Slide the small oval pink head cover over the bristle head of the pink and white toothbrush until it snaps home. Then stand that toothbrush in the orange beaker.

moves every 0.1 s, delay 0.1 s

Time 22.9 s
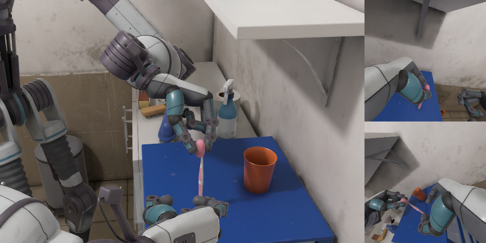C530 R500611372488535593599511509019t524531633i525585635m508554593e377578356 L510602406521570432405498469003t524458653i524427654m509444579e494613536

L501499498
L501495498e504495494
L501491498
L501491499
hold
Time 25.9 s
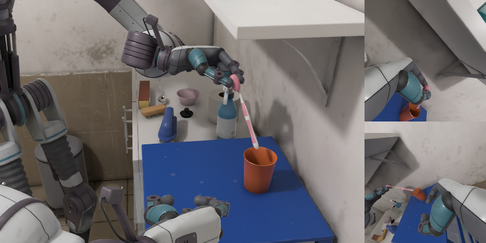C530 R501611372488535593599511509019t524531633i525585635m508554593e377577356 L530583442556521420419496442003t523458653i524427655m509444579e489613573

hold
hold
L502511498502499501500
L504522494504498501500e497505494
L505530491505498501500t504480493i503519493e497506492
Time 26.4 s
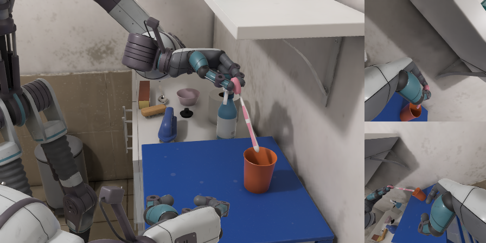C530 R501611372488535593599511509019t524531633i525585635m508554593e376577356 L531587440557523421420497441003t523458653i524427655m509444579e488614572

L506532490506498501500e497506492
L507533489505499502500e496505493
L508531490504500503500e496504494
L507525492503500503500e496503495
L504518494e497503496
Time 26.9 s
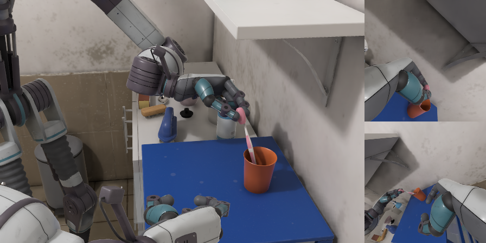C530 R501611372488535593599511509019t524531633i525585635m508554593e376577356 L535603435557532424421499439003t524458653i524427655m509444579e486617569

L502509497501500501500
hold
hold
hold
hold
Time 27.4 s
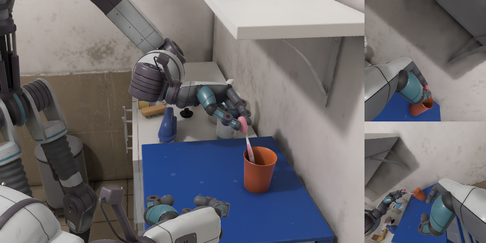C530 R501611372488535593599511509019t524531633i525585635m508554593e377577356 L535606435557533425421499439003t524458653i524427655m509444579e486617568

hold
hold
L500499500
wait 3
L499500500t501490497i501510497
L499500501t499500500i500501500
L499499501t500501500i500499500
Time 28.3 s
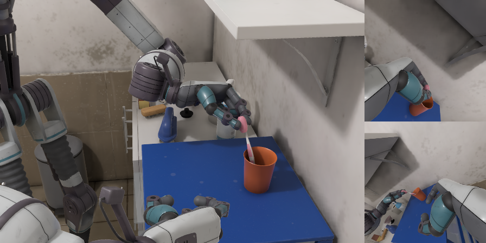C530 R501611372488535593599511509019t524531633i525585635m508554593e377577356 L535606435557533425421499439004t524459653i524426655m509444579e486617568

L499499502
Lt501500500i500499500
L498499503t501501500
L495497507t500504500i499495500m500500501
L490495513t499509499i499490499m500499504
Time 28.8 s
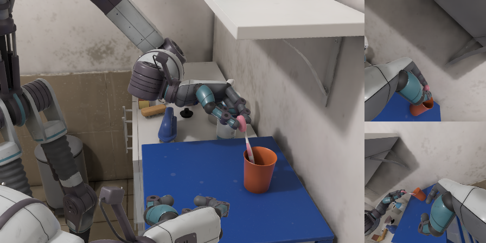C530 R501611372488535593599511509019t524531633i525585635m508554593e377577356 L534605436557533425421499439007t524461653i524424655m509444579e485617570

L482491523t498511500i498488500m500502508e498496520
L476486532t498511500i498489500m500502510e498493528
L472485538i499494500e495491533
L471485539m500500503
L473487535i500499500m500500503e480501530
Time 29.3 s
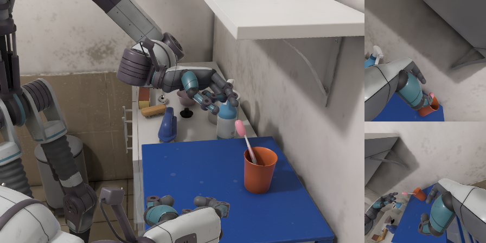C530 R501611372488535593599511509019t524531633i525585635m508554593e377577356 L523599451557533425420499439026t522474653i522410655m509446589e483613584

L478490529e478506524
L487494517
Lm500500502
hold
hold
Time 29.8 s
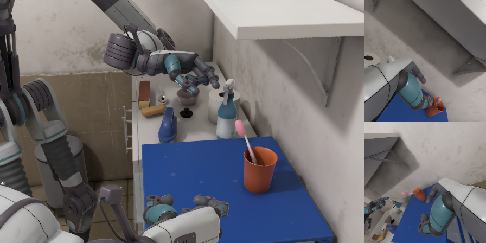C530 R501611372488535593599511509019t524531633i525585635m508554593e376577356 L515595461557533425421499439027t522475653i522409655m509446592e477615591

hold
hold
hold
hold
hold
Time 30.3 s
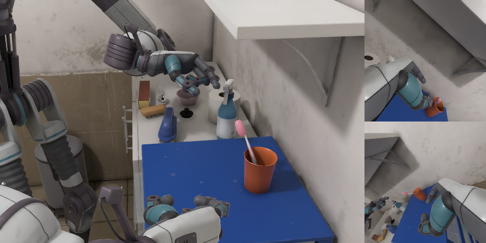C530 R501611372488535593599511509019t524531633i525585635m508554593e376577356 L515595461557533425421499439027t522475653i522409655m509446593e477615590

hold
hold
hold
hold
hold
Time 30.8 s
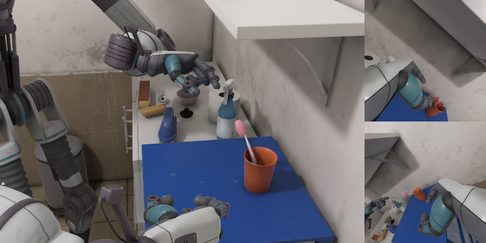C530 R501611372488535593599511509019t524531633i525585635m508554593e376577356 L515595461557533425421499439027t522475653i522409655m509446593e477615590

done
